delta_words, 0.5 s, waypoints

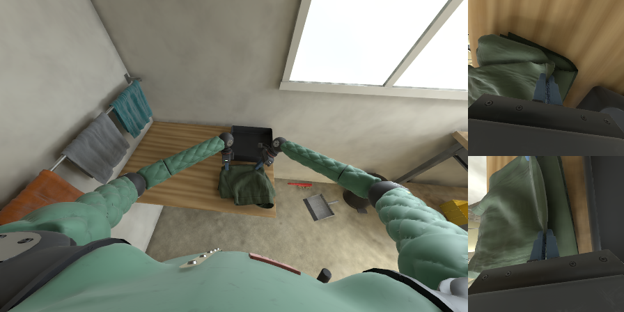R 145 838 560, -57 79 -22, -2 26 97, 4. L -47 841 557, 0 97 -26, -1 26 97, 4. Base. Head 6 52. Camera 1685, 0 79 61, 100 0 0

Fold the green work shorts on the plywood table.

R down 2 away 22 tipaway 1 close 4 L down 2 away 22 tipaway 1 open 2 B500500500
